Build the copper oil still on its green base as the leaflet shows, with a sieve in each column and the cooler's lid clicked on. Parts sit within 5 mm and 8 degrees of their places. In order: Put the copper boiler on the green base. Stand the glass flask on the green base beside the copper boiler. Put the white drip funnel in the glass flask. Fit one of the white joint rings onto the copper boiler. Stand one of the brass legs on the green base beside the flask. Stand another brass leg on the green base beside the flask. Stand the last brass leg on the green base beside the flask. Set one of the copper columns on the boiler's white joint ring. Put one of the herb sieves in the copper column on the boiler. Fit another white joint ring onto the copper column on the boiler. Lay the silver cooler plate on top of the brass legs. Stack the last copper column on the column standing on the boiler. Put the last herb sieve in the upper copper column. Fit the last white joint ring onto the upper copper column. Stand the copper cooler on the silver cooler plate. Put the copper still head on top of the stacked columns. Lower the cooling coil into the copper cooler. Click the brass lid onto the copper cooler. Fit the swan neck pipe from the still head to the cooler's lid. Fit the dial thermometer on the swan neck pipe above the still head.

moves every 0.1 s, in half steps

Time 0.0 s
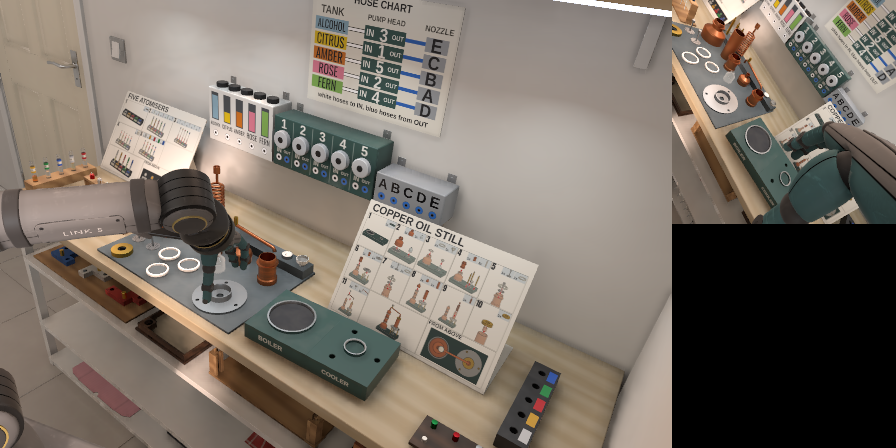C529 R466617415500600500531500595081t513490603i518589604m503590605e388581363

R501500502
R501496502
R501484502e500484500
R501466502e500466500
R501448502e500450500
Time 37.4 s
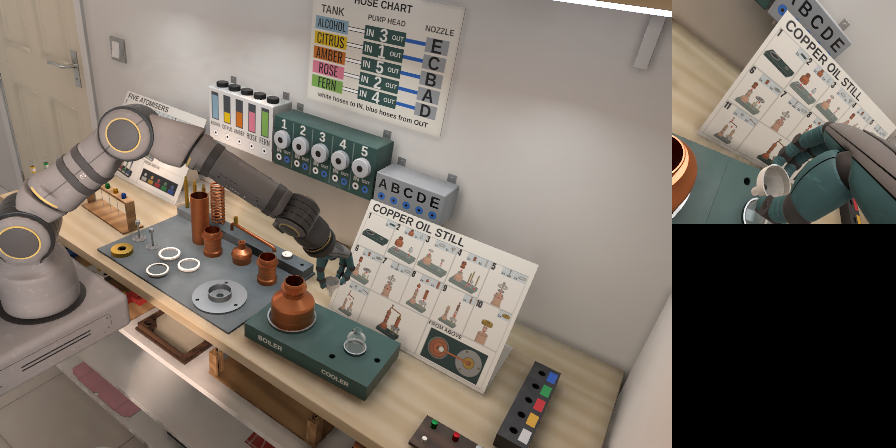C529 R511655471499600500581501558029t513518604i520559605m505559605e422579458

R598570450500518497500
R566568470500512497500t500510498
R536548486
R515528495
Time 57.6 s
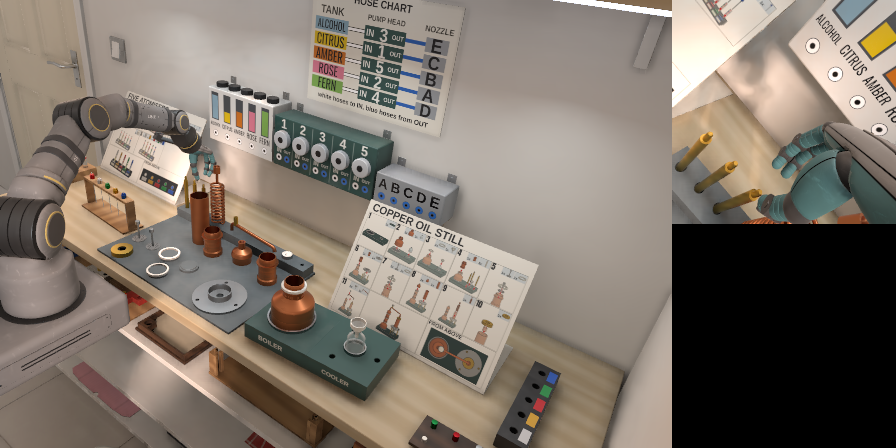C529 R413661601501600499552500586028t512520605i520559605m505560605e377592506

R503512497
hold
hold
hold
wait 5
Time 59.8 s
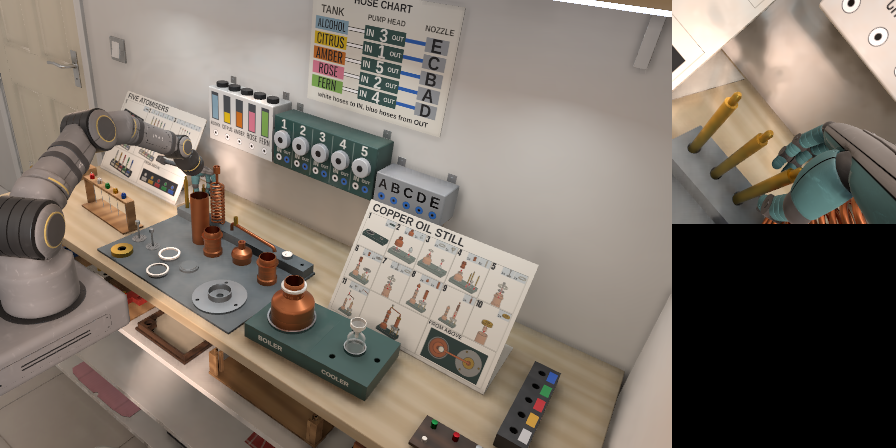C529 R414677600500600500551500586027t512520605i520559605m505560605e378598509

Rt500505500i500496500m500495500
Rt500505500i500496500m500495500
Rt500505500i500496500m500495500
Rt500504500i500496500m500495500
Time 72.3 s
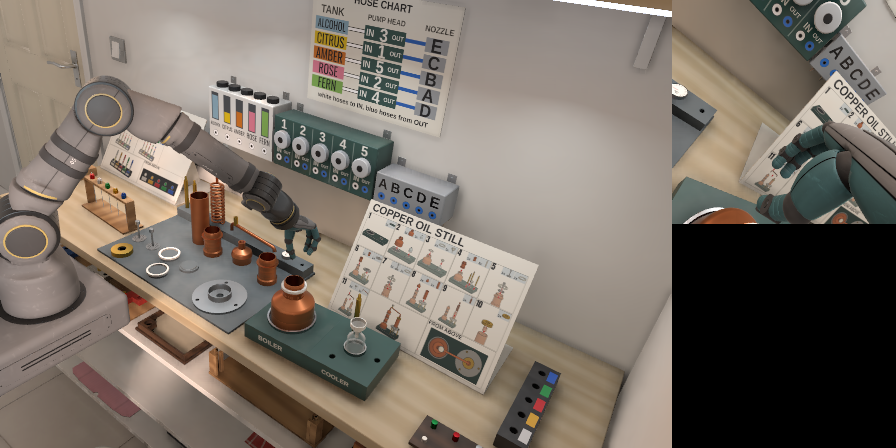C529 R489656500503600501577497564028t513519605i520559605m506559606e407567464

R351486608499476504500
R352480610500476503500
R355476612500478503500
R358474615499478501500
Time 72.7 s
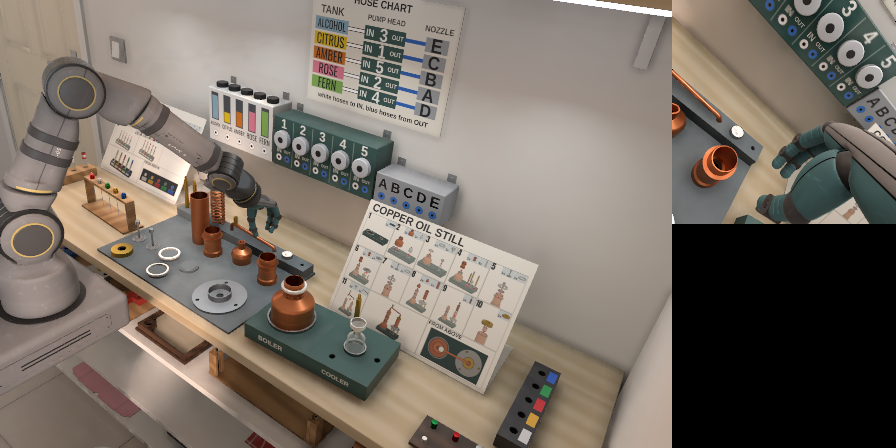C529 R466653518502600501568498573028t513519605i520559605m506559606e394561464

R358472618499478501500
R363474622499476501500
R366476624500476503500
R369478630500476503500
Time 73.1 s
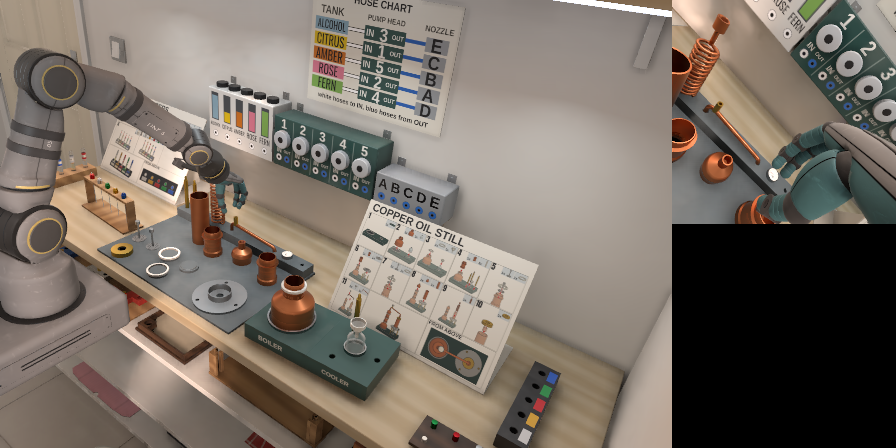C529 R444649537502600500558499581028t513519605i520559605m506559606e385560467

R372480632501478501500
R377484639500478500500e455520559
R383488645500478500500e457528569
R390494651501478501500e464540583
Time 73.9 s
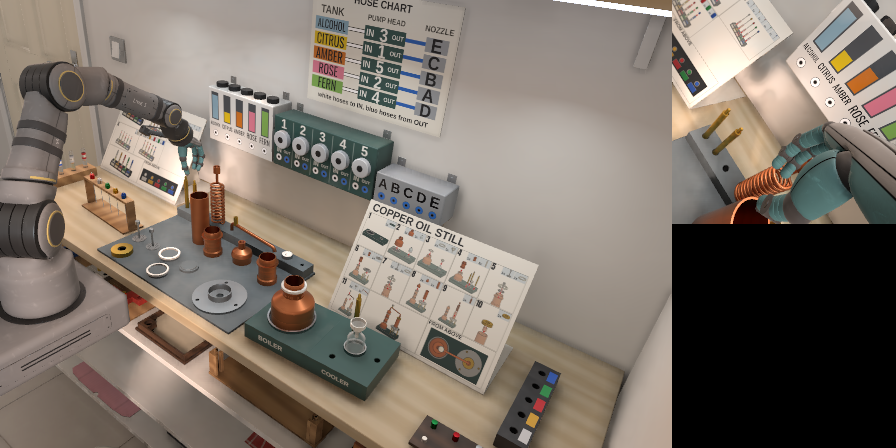C529 R411647580501600500538500592028t513519605i520559605m506559606e374572491

R469566649501482501500
R484576614501486501500
R496576574
R502556537
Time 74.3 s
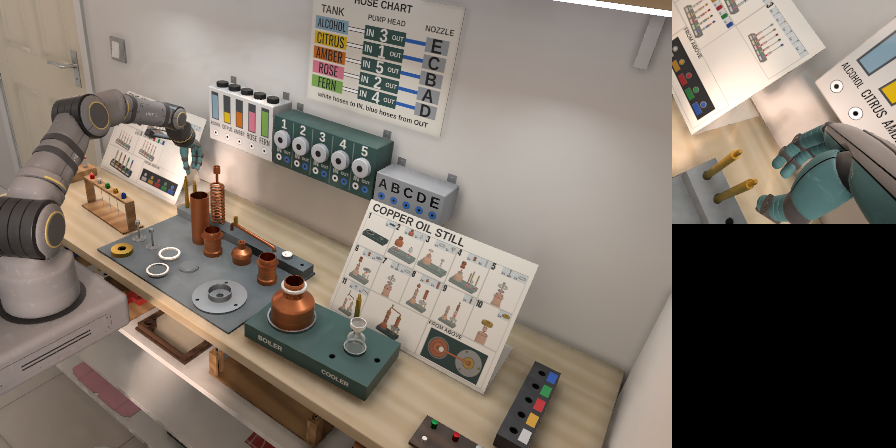C529 R405659604501600499528501596028t513519605i520559605m506560606e378592506

R505530515504498501500
hold
R504502501
hold
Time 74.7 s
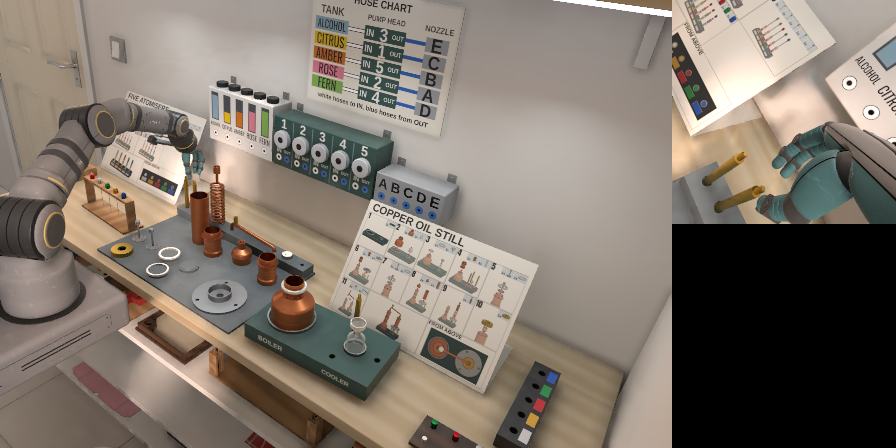C529 R406663606500600500528500596028t513519605i520559605m506560606e379595507

R503500500500500500500
hold
hold
R501518499
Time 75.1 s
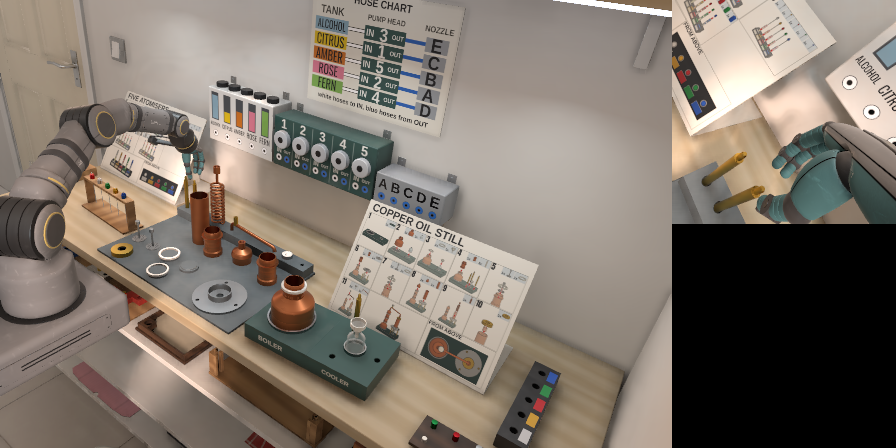C529 R406663606500600500528500596028t513519605i520559605m506560606e379595507

R501536499
R501554499
R503560500
R503560500
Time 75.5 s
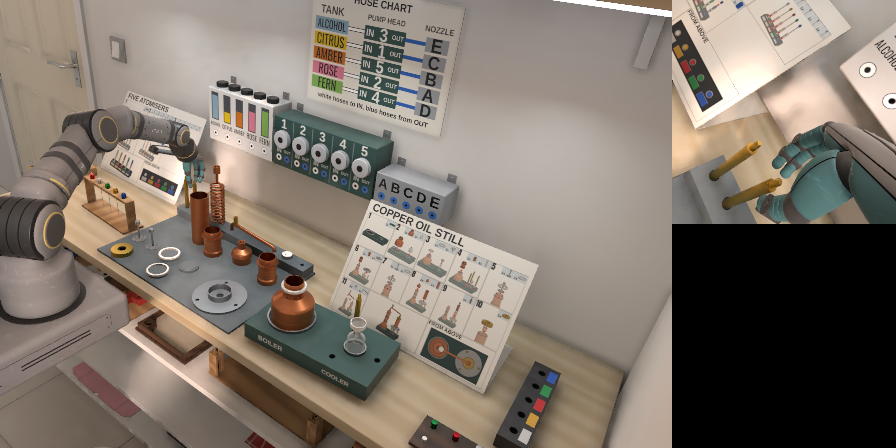C529 R406670606500600500528500596028t513519605i520559605m506560606e379598509

R501554499
R501538499
hold
hold
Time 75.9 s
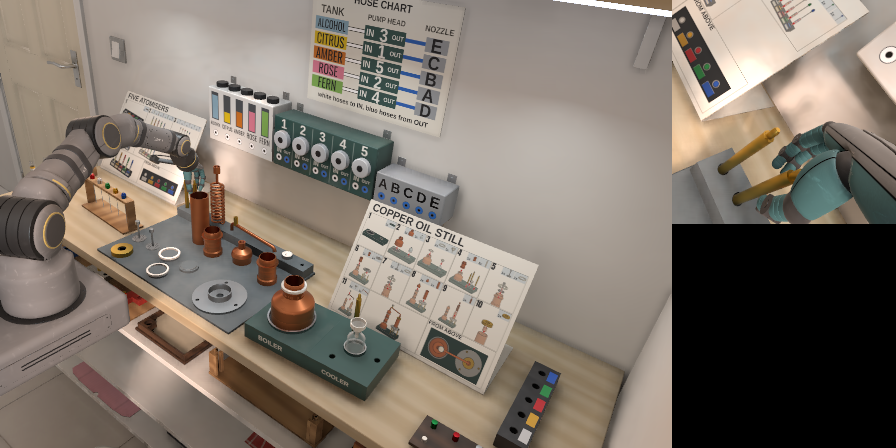C529 R406677606500600500528500596028t513519605i520559605m506560606e380602510

hold
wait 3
R503498497
hold
hold
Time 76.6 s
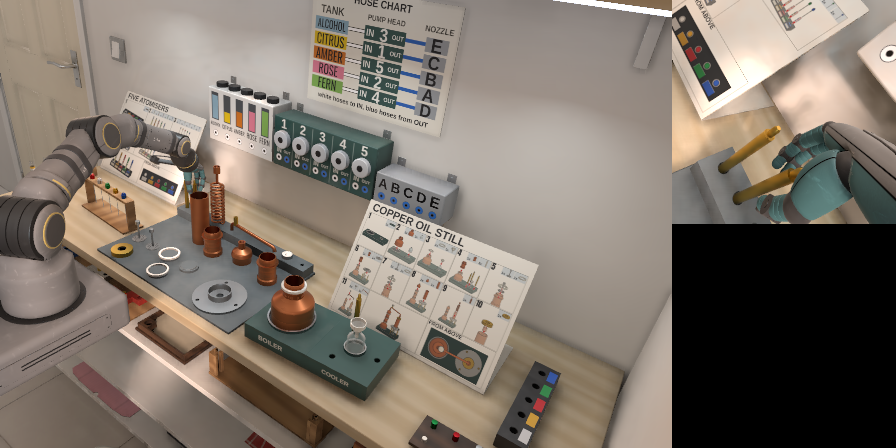C529 R406677606500600500528500596028t513519605i520559605m506560606e380602510

hold
Rt500504500i500497500m500496500
Rt500506500i500495500m500494500
Rm500494500
Rt500505500i500495500m500494499
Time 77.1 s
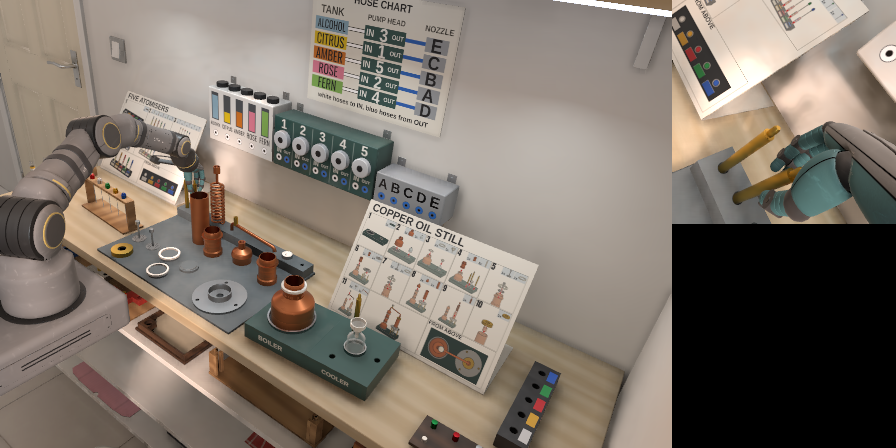C529 R406677606500600500528500596018t513524605i520555605m506554606e380602510

Rt500505500i500495500m500494499
Rt500505500i500495500m500494500
Rt500505500i500495500m500495500
Rt500505500i500495500m500495500
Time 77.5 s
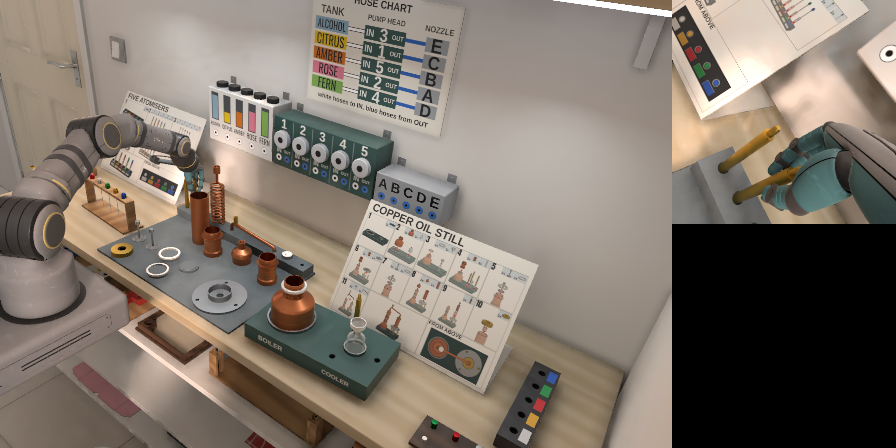C529 R406677606500600500528500596008t513529605i520550606m506548606e380602510

Rt499500500i500495500m500498500
R501498499t500504498i500499499m500498499
Rt500509497i499498498m499497498
Rt501513495i499497498m499496497
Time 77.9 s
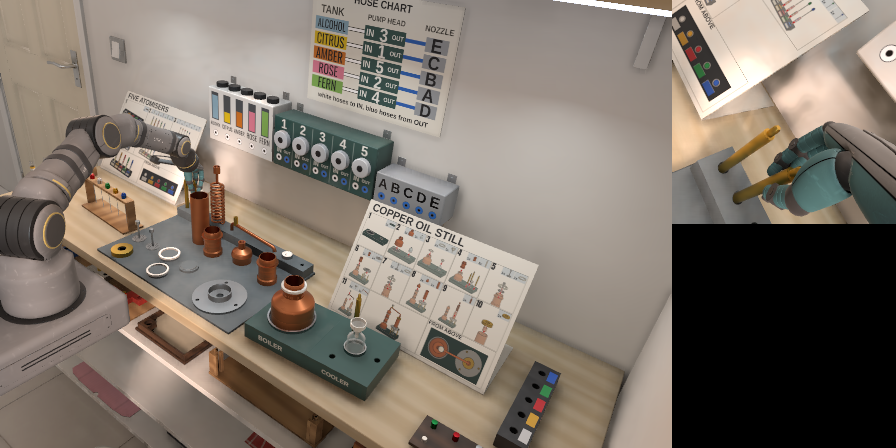C529 R406677606500600500528500596005t513530604i520549605m505546605e380602510

Rt501512496i499495498
Ri499494498m500496498
Rt501509497
Ri498493498
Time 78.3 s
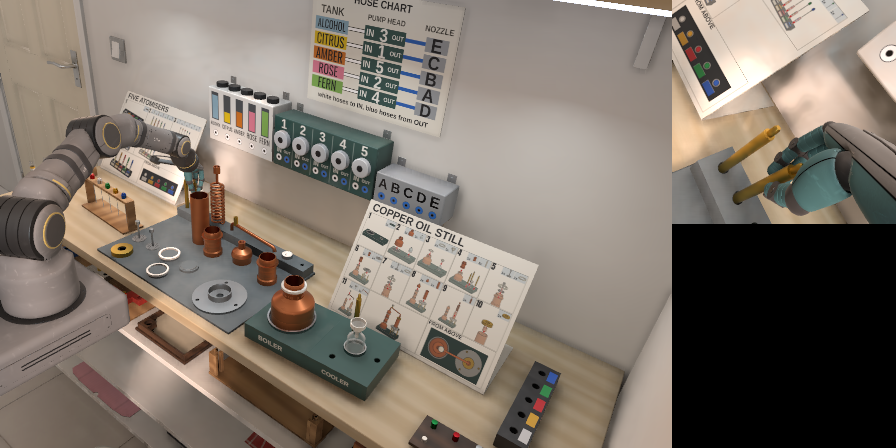C529 R406677606500600500528500596003t513531604i520549605m505545604e380602510

hold
hold
R503472500
R503444500
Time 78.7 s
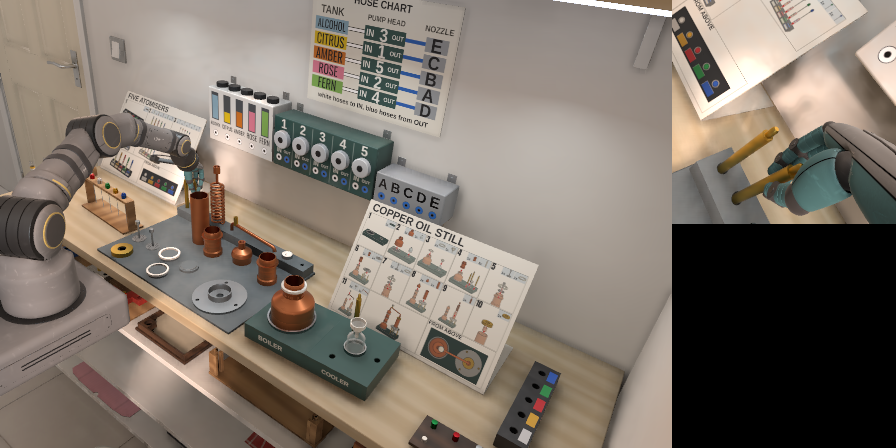C529 R406675606500600500528500596004t513531604i520549606m505545604e380601510

R501414499
R501392496
R502366494499500501500
R502342491t500509497m500499500
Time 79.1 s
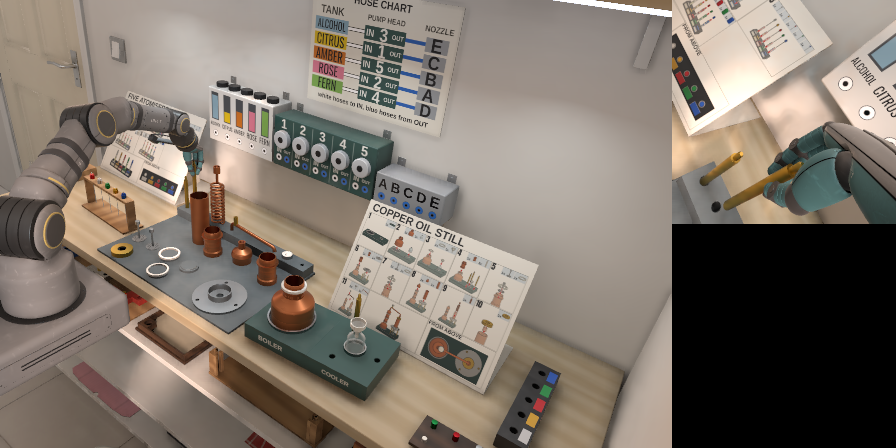C529 R406658606500600500527500596004t513531604i520549606m505545604e379594507

R506326481499502501500
R511324470500506500500
R521346449500510500500
R531376429500514500500
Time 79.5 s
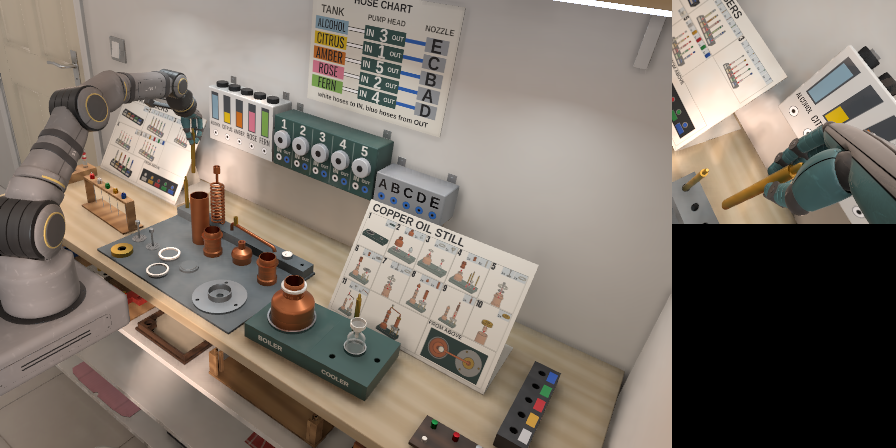C529 R408632601500600500531500595004t513531604i520550606m505545605e379584501

R548422401500518500500
R563460377499522501500
R582492359499528501500e487418409
R594512348497530500500i499492497m500497499
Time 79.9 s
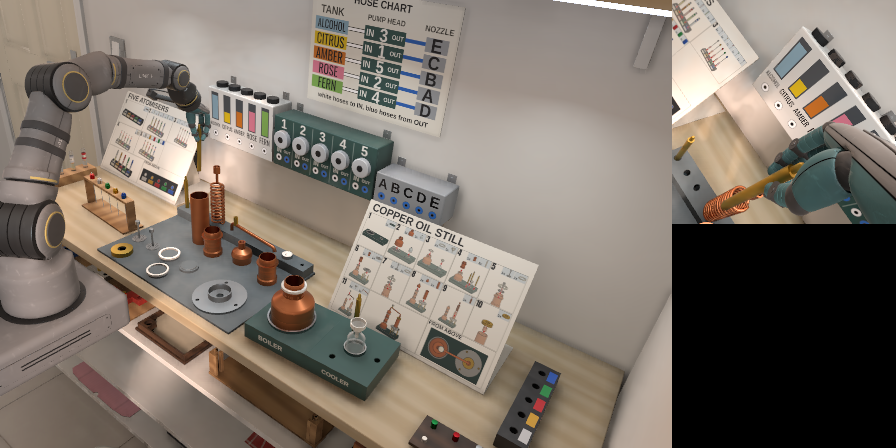C529 R418626582500600501542500591004t513531604i520549606m505545605e377570488

R604518346497532500500
R611518347499532499500
R617514350499532499500
R620512352499532499500
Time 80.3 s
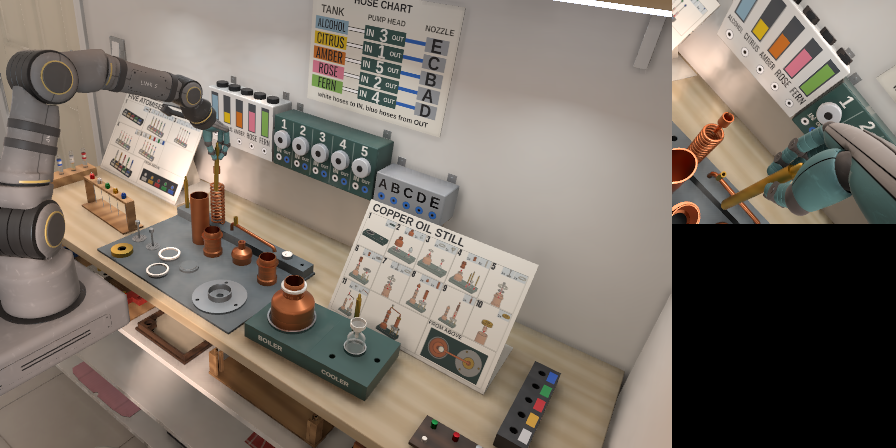C529 R435628559500600500557499582003t513531604i520549605m505545605e378562475

R620508355499534501500
R623506358499534501500
R625502359499534501500
R628500362499532499500
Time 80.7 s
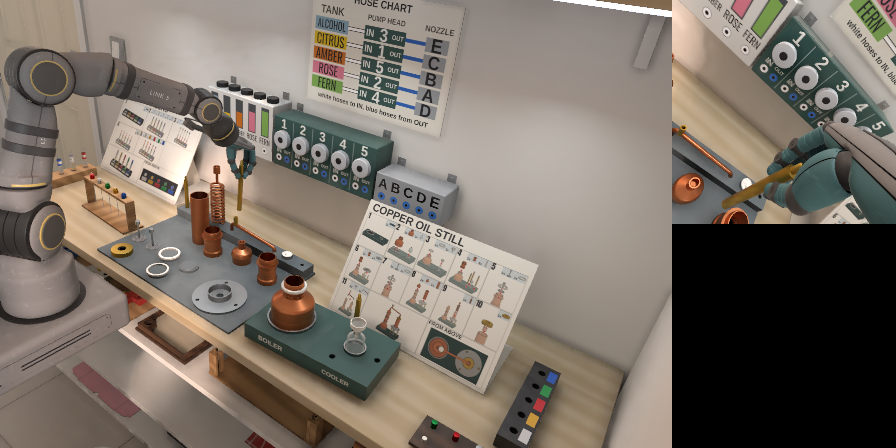C529 R452629539500600500570500572003t513531604i520549605m505545605e381559467

R629498363499532499500
R631498365499532499500
R632498366500532500500
R632498366500532500500
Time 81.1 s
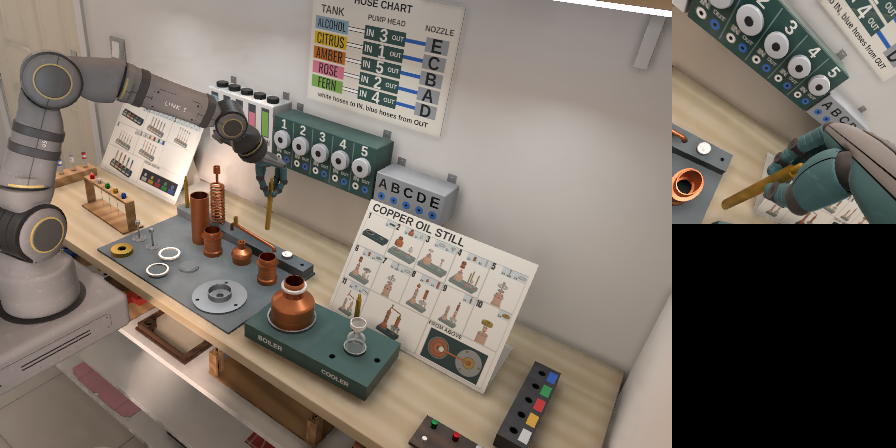C529 R475629515500600500582500557003t513531604i520549605m505545605e386559466

R634498367500532500500
R632500369500534500500e568530523
R634502370499534499500
R634506370499532499500
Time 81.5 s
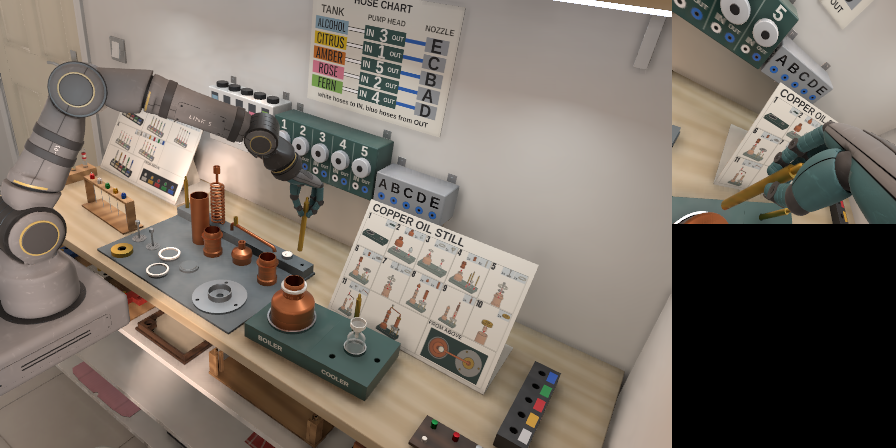C529 R496629494499600500591501541003t513531604i520549605m505545605e397564469

R635514371499532499500
R635522371499532499500
R634534376501532499500
R631548379501532499500t501509497i498492497m500498499
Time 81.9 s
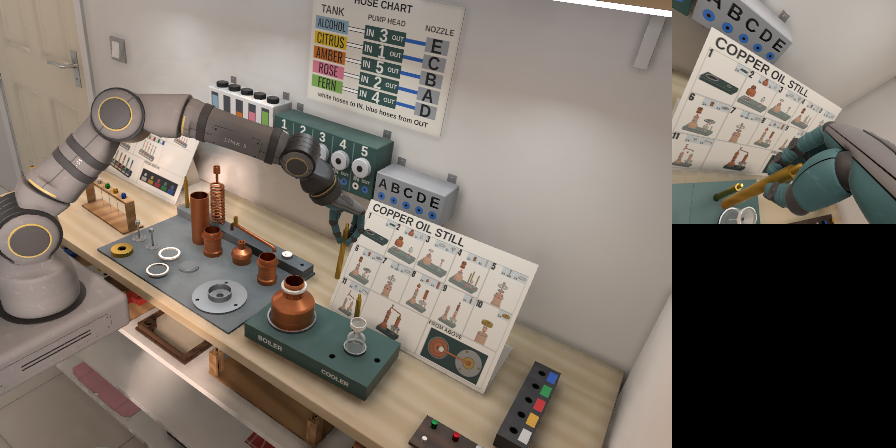C529 R518633474499600499597501525003t513531604i520549605m505545605e413574469

R624570388501530499500
R613594397500526497500
R590622417500522497500
R568638438500516497500
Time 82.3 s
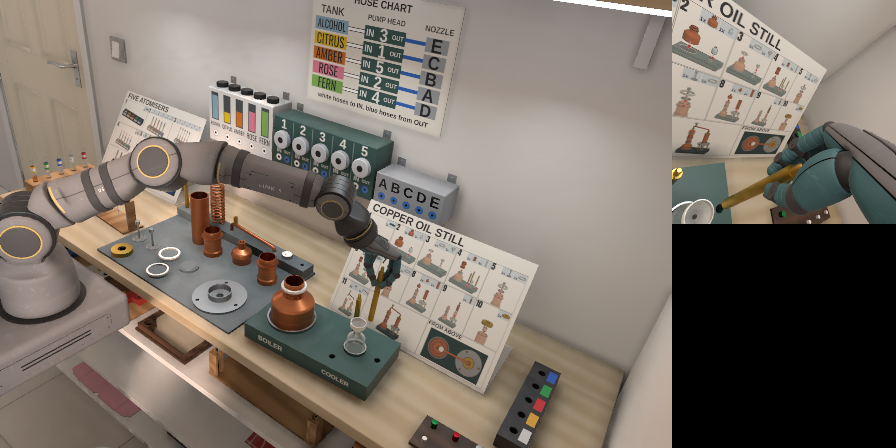C529 R535648458499600499599501511003t513531604i520549605m505545605e430592461

R542632465
R522610482
R510572495
R503538500501502499500
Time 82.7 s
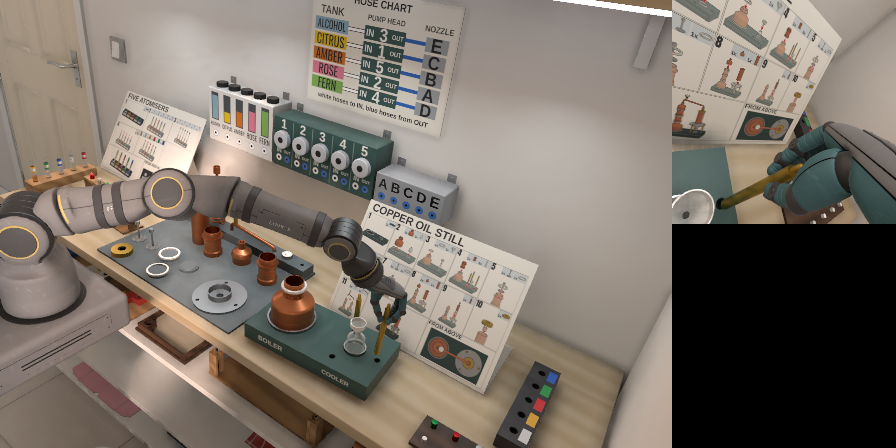C529 R539663455500600499600500508003t513531604i520549605m505545605e436605457

hold
hold
hold
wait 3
R499498501
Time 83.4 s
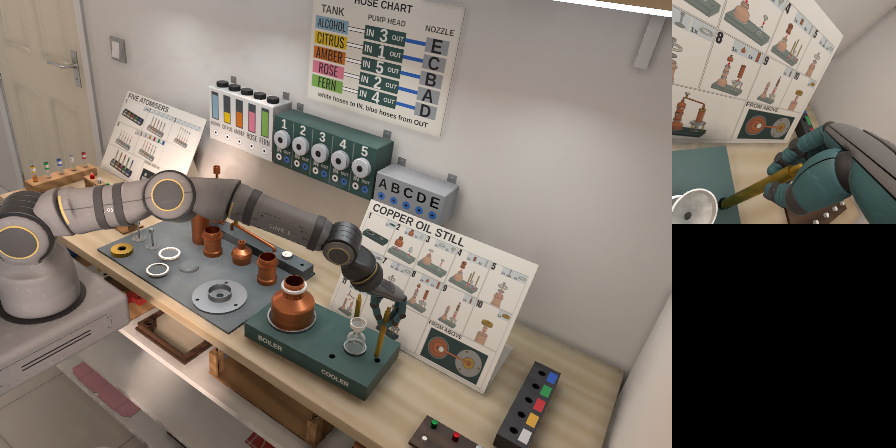C529 R539665455500600500600500507003t513531604i520549605m505545605e436605457

R497498503
hold
hold
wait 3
R499500499500500497500
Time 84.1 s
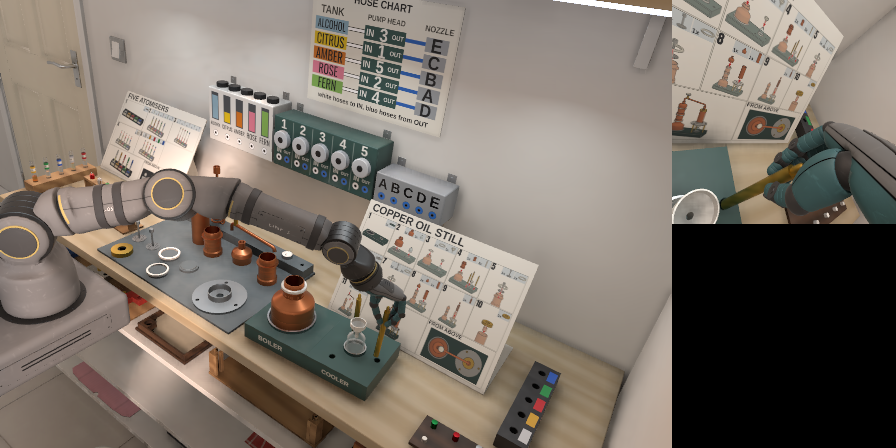C529 R539665455500600500600500507003t513531604i520549605m505545605e436605458

R497502497500500494500
R497504497499500492500
R496506499499500492500
R497504500
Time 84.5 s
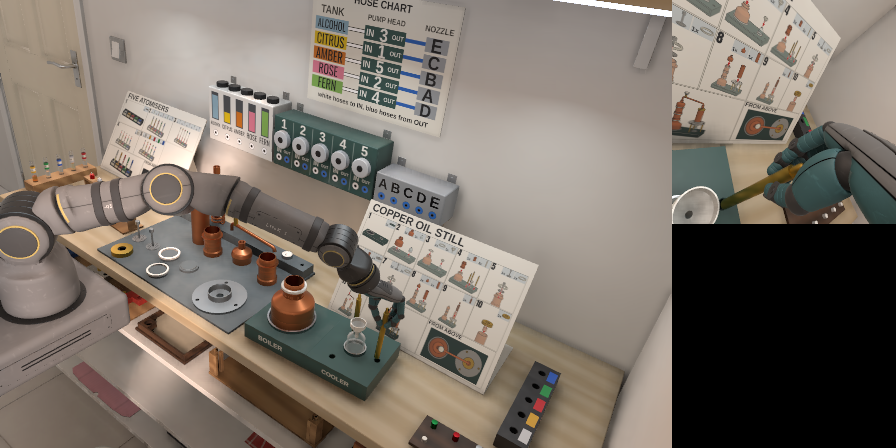C529 R538666455504600500600496507003t513531604i520549605m505545605e435602459

R499506501
R499506501
R500506500
R500506500
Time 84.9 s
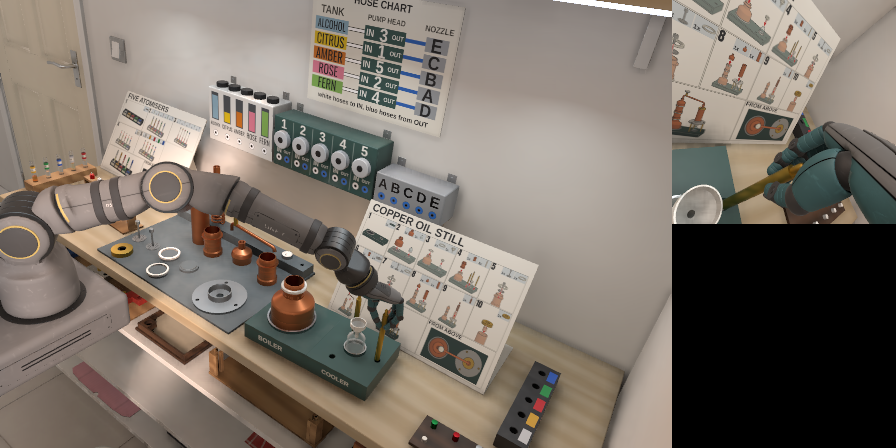C529 R538667455505600500600495507003t513531604i520549605m505545605e435602459

R500504500
R500504500
R500504500
R500506500
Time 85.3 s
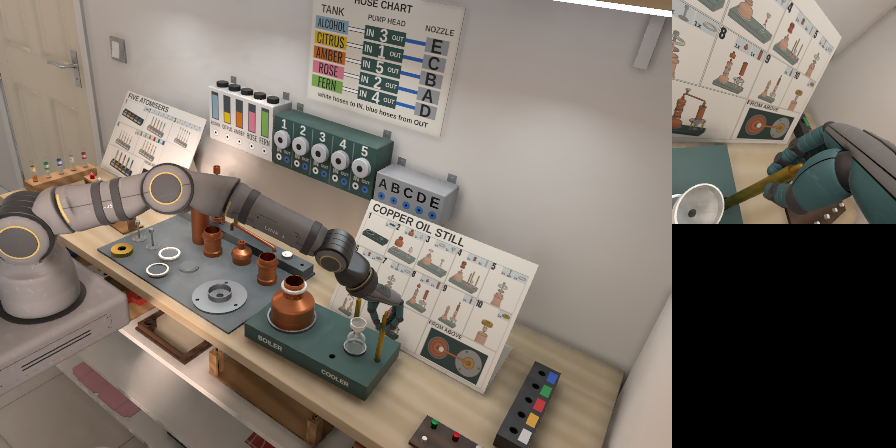C529 R538668455505600500600495507003t513531604i520549605m505545605e435603459

R499506501
R499510501
R499512501
R500512500
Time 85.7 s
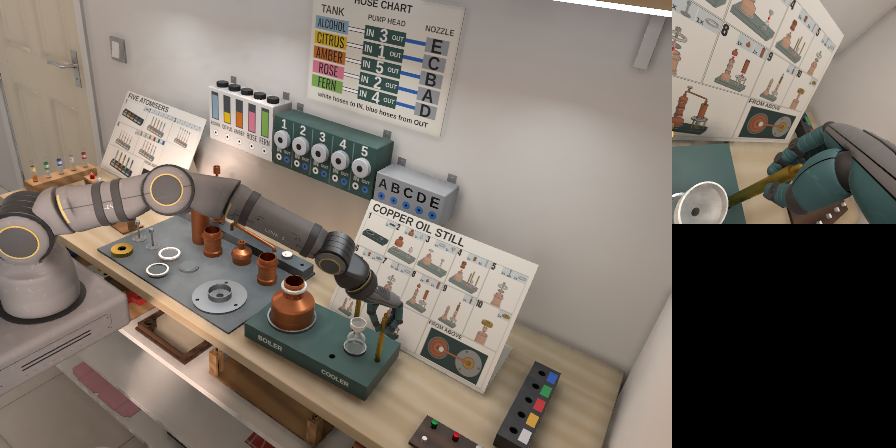C529 R538670455505600500600495507003t513531604i520549605m505545605e435603459

R500512500t502509498i498491497
R500512500
R500512500
R500514500
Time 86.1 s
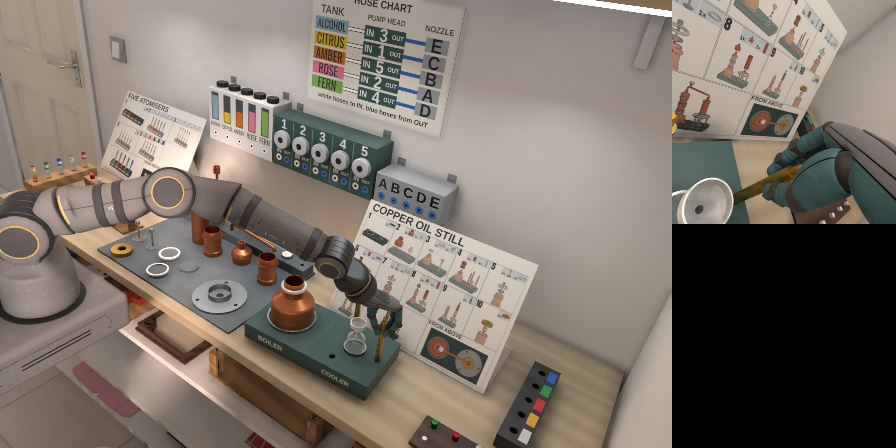C529 R538672455505600500600495507004t513531605i520548605m505545605e435604459

R500514500
R499514501
R499510501
hold
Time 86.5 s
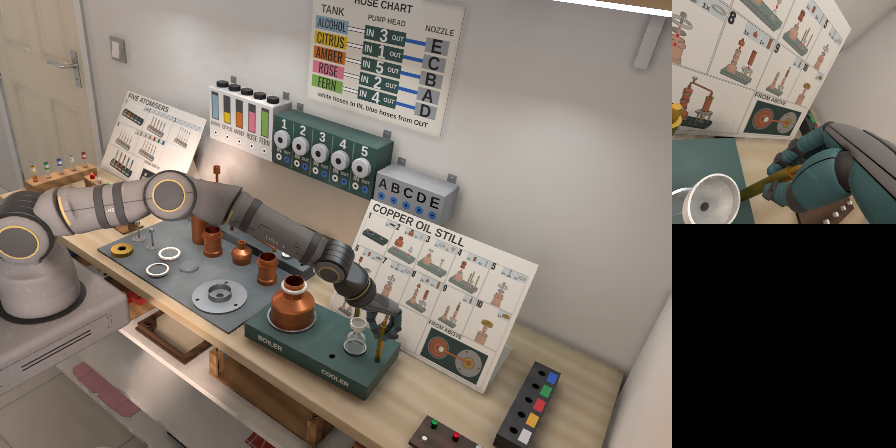C529 R538674455505600500600495507004t513531605i520548605m505545605e436606458

R500502500
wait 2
Rt501507498i498494498m500499500
Rt500502499i499498499
Rt500499500i500501500m500501500
Rt500499500i500501500m500501500
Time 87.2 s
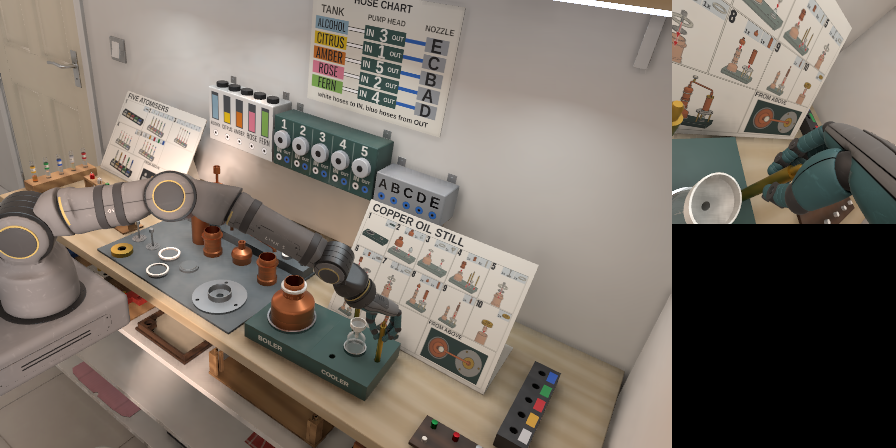C529 R538675455505600500600495507005t513530605i520550606m505545605e436606458

Rt500498500i500502500m500503500
Rt500498500i500502500m500503500
Rt500494500i500505500m500508500
Rt500491500i500509500m500511500
Rt500493500i500506500
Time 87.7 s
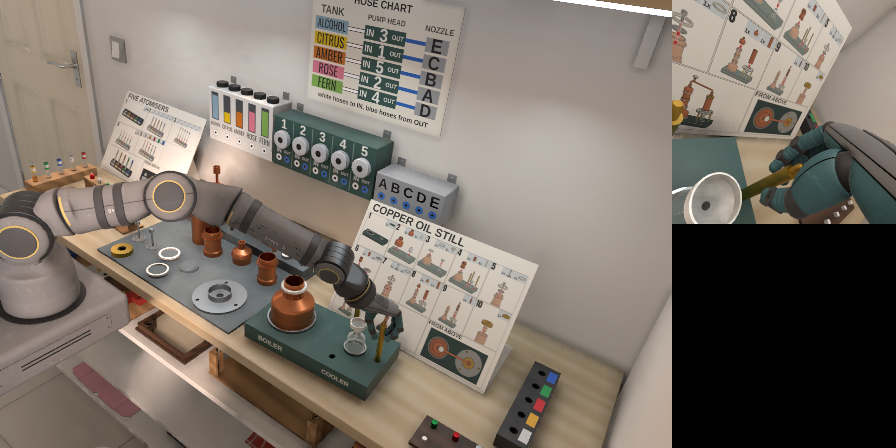C529 R538675455505600500600495507017t513524605i520555606m505553605e436606458

hold
hold
hold
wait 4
R499470501t500499500i500501500m500501500e496488507
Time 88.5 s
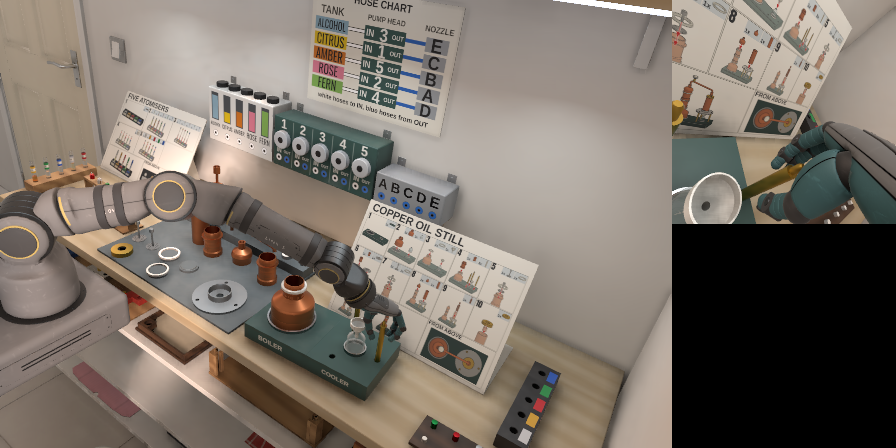C529 R538675455505600500600495507026t513520605i520558606m505558605e436606458

R497438503500498500500e491472510
R491398510m500501500
R480376517500494500500
R464386532500492500500
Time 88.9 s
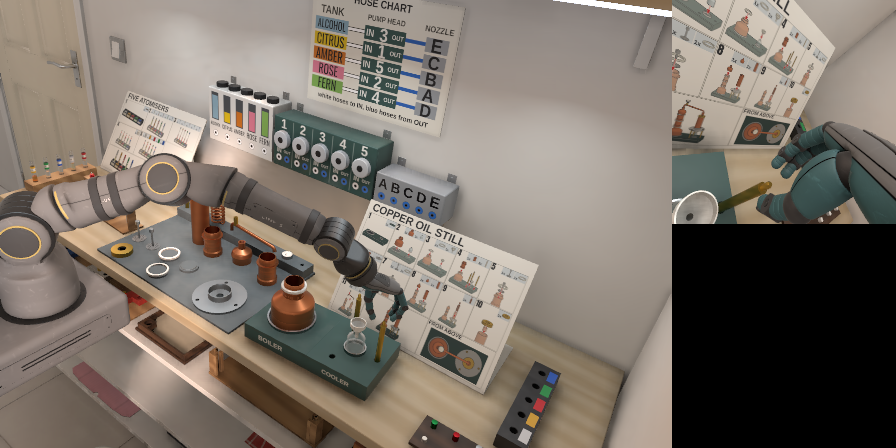C529 R537662456505600500600495508027t513520605i520559606m505559605e433599460

R443414549500486500500
R419458573500480503500
R397492593500474503500
R379514609500470503500
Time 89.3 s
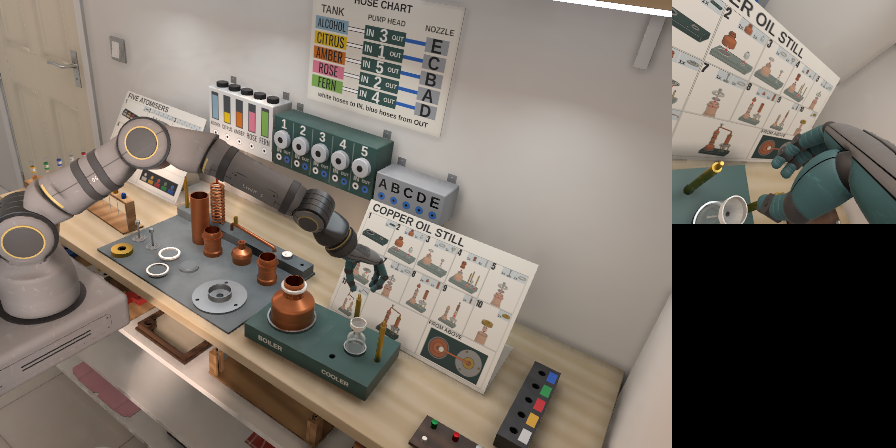C529 R527652465505600500598495518028t513520605i520559606m505559605e424584465

R368518619499466501500
R363512625497464503500
R362502626497464503500
R362490626497464503500
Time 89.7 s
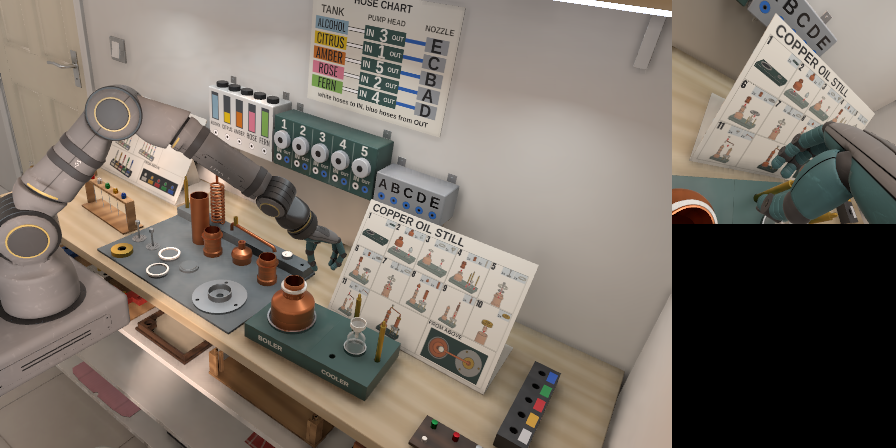C529 R503654487505600501593495537028t513520605i520559606m505559605e411572466

R365482626500464503500
R366476627500464503500
R366474627500466503500
R368472628497466503500
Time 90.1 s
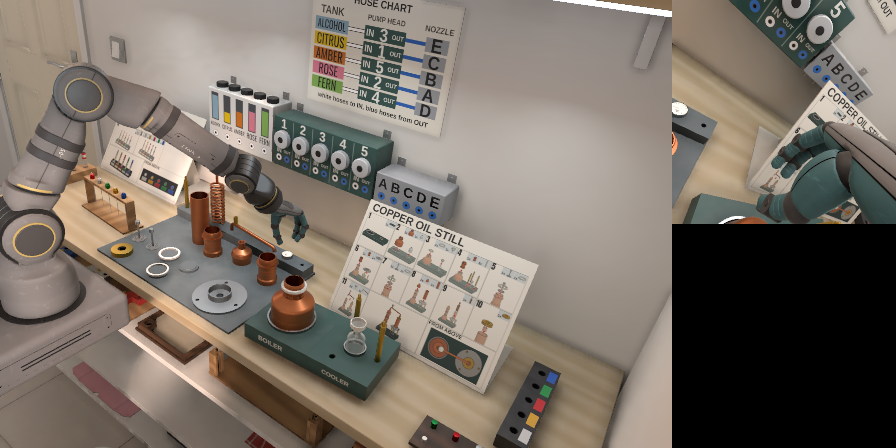C529 R482650507504600501584496554028t513520605i520559606m505559605e399564467

R369472627497466503500
R370474628500464503500
R372476630500464503500e444488512
R373478631500464503500
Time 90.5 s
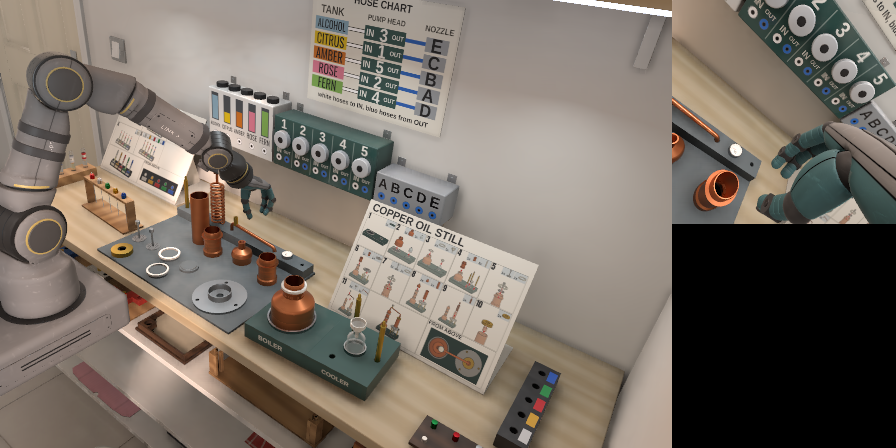C529 R461646527503600501572497569028t513520605i520559606m505559605e389561468

R374480634499466501500
R374484634499466501500
R375490635499466501500
R377494636500464503500
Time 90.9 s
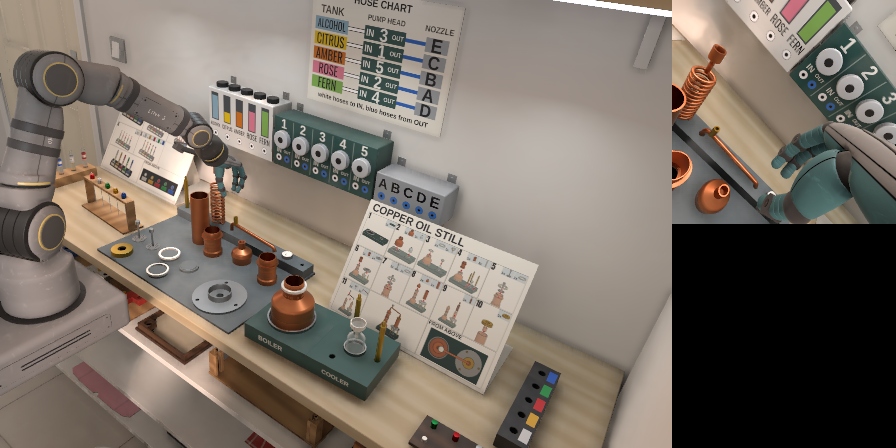C529 R442644548502600500558499582028t513520605i520559606m505559605e382561472

R378500638500464503500
R381504640500464503500
R383508642501466501500
R386514644501466501500
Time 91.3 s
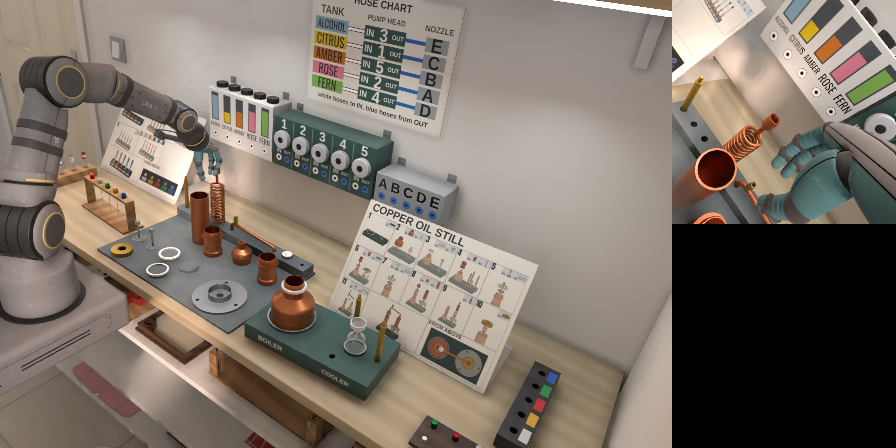C529 R423645571501600500541499591028t513520605i520559606m505559605e379565482

R388518647501466501500
R397526649501464501500
R404536650501466501500e495600597
R415550647501468501500
